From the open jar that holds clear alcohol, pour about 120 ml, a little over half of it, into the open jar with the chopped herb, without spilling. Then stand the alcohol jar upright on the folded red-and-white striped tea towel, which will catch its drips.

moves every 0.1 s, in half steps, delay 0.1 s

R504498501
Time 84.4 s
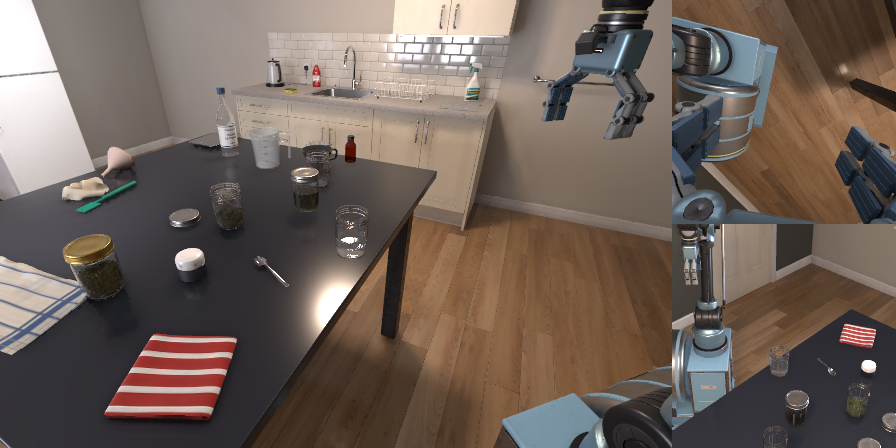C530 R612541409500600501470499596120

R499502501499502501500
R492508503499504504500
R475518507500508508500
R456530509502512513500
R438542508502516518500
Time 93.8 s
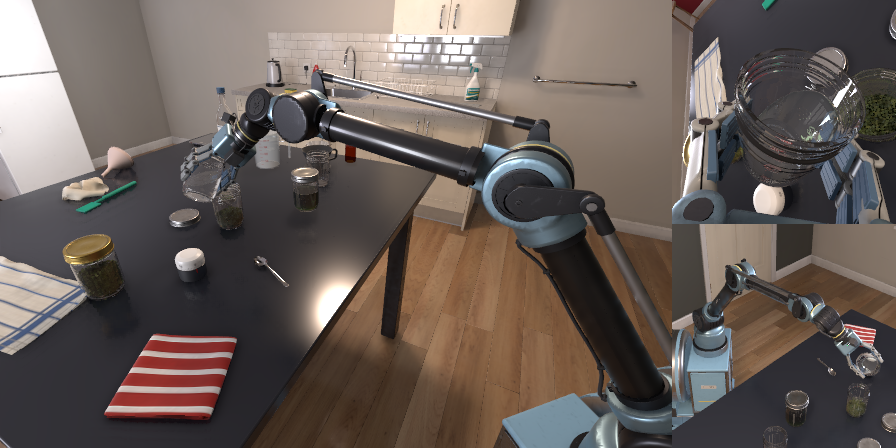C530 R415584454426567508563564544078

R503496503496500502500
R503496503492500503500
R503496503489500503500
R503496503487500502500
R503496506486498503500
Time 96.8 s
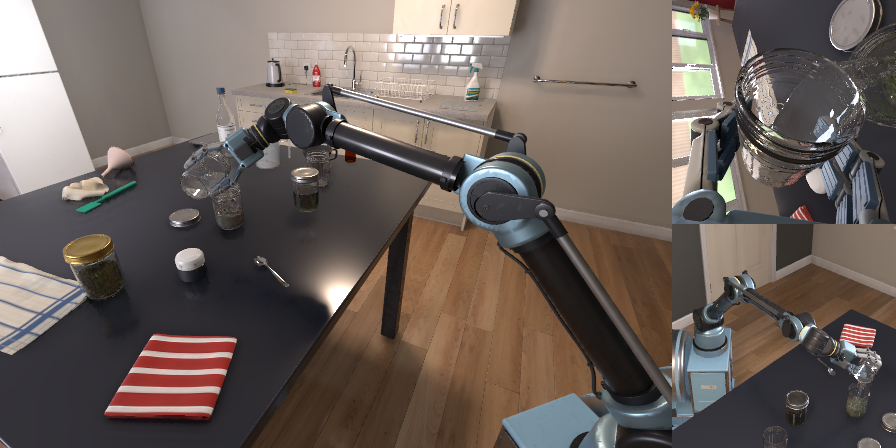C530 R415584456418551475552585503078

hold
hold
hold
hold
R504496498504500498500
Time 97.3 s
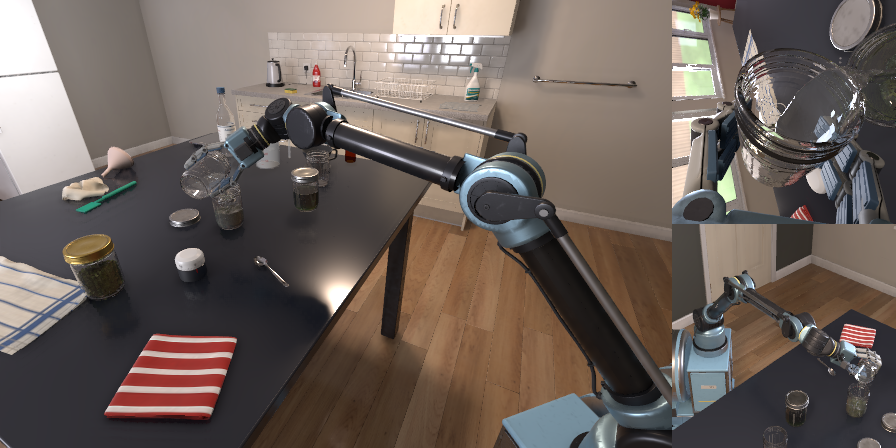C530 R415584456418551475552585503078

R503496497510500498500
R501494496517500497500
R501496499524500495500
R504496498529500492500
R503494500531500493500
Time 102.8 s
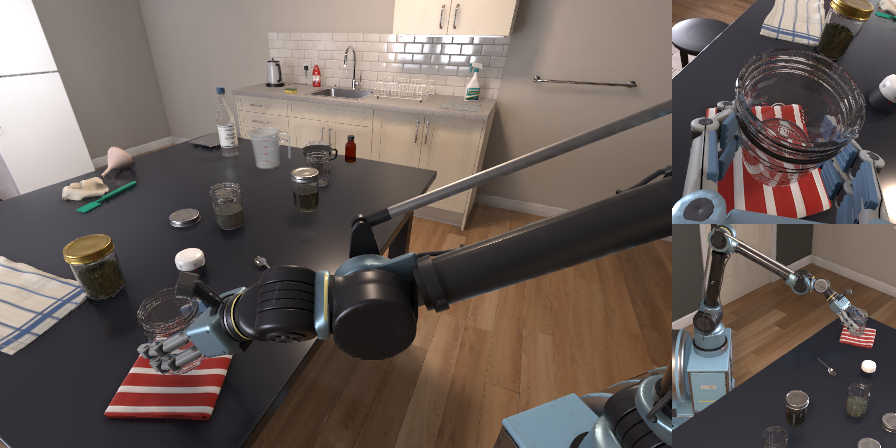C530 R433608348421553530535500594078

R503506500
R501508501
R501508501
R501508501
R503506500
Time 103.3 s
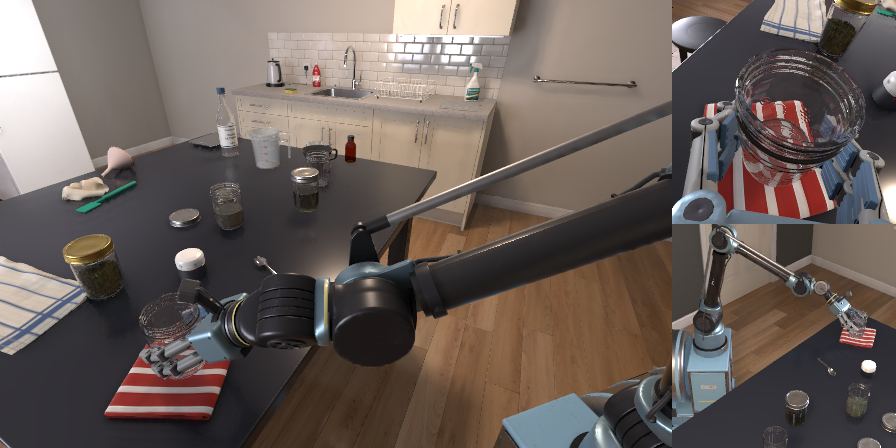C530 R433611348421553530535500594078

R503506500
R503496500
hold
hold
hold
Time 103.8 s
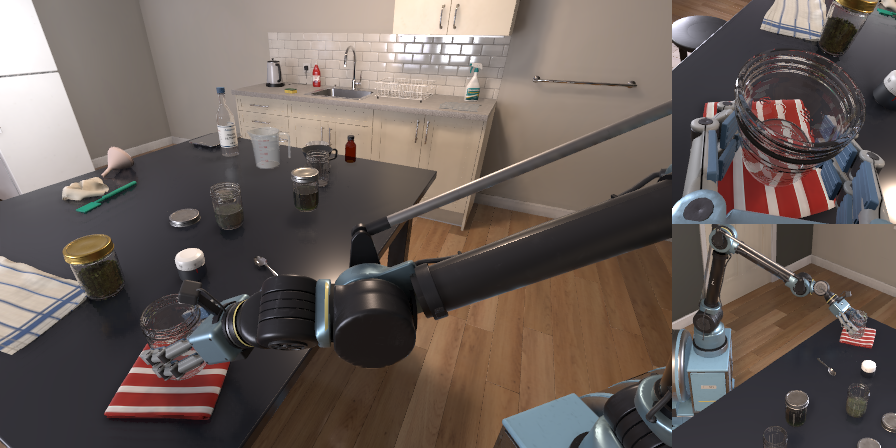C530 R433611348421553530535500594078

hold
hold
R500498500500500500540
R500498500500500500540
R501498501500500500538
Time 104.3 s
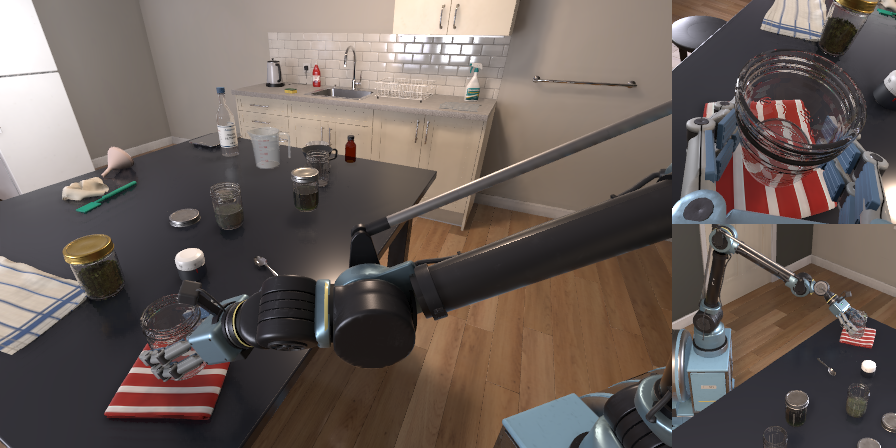C530 R433612348421553530535500594090

hold
hold
hold
R507494498
R515490495
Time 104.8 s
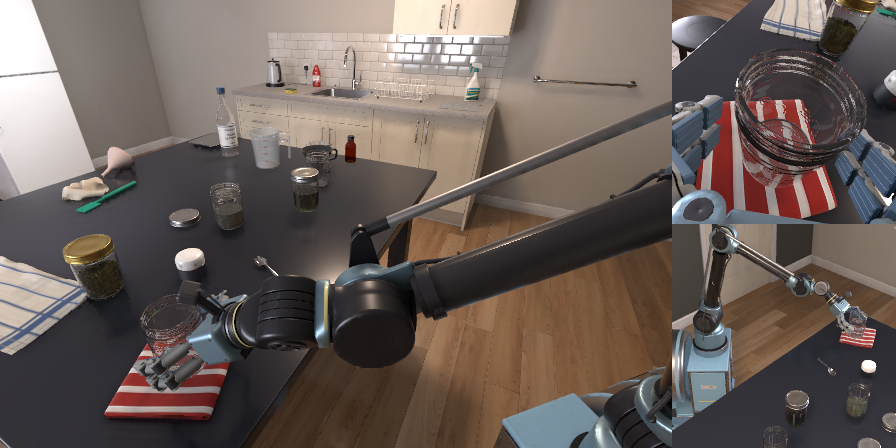C530 R433612348421553530535500594120

R531482490
R549470485
R563456479
R571442476
R570438475
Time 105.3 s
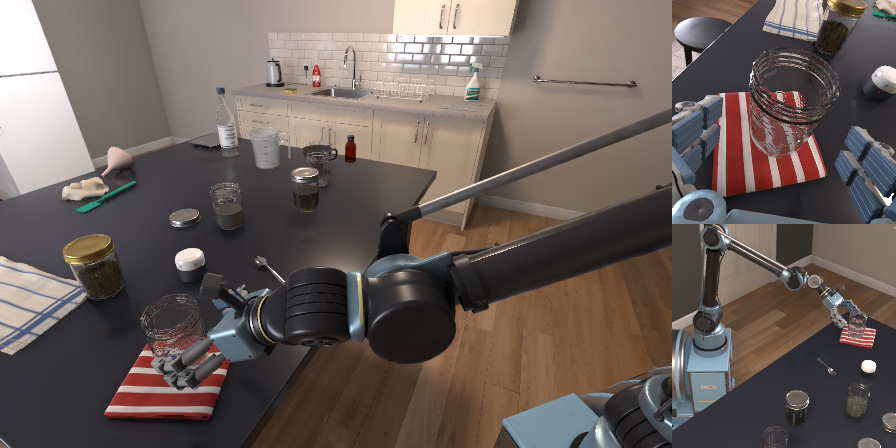C530 R444605344421553530535500594120

R560438479
R543448486
R527464492
R514480497
hold
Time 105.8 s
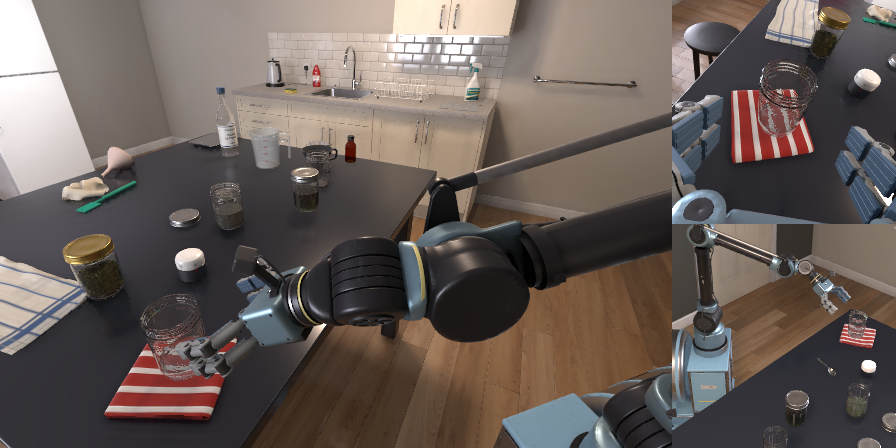C530 R456592339421553530535500594120

hold
R501498501
hold
hold
hold
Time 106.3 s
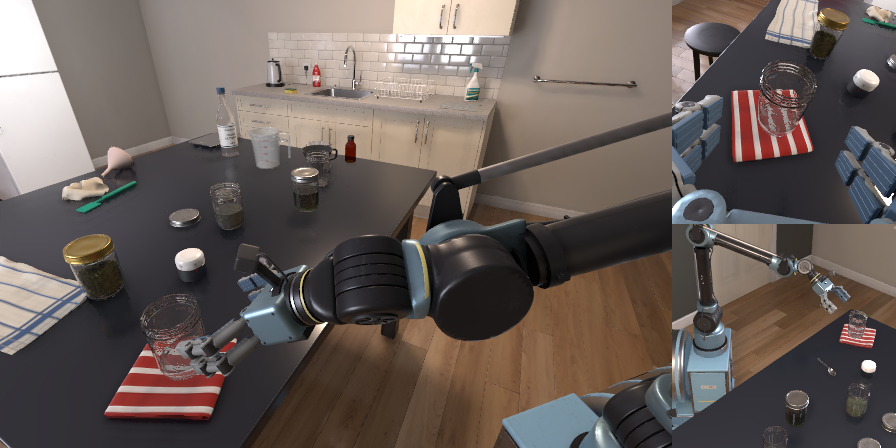C530 R456592339421553530535500594120

hold
hold
hold
hold
hold
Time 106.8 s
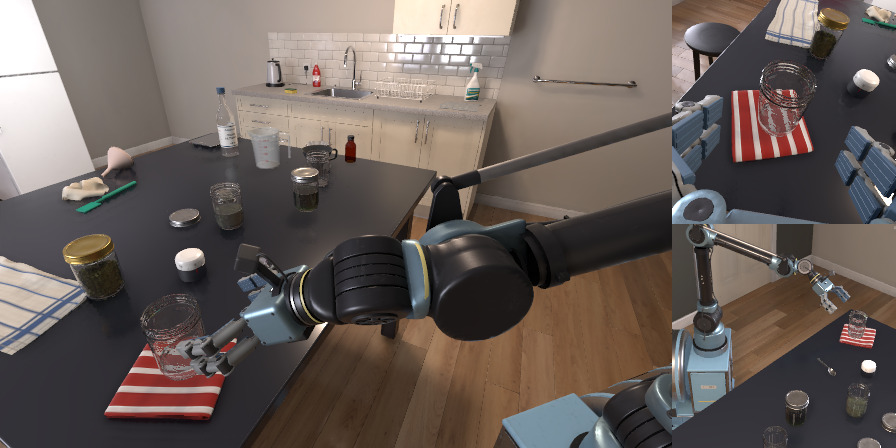C530 R456592339421553530535500594120

hold
hold
hold
hold
hold
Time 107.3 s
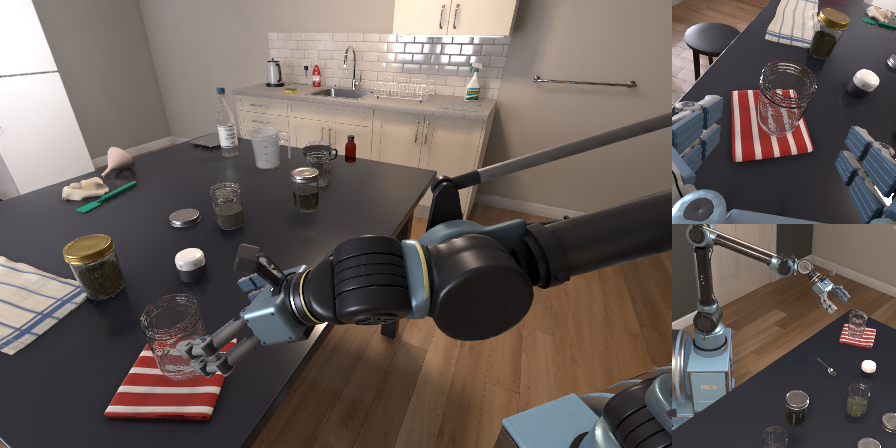C530 R456592339421553530535500594120

done
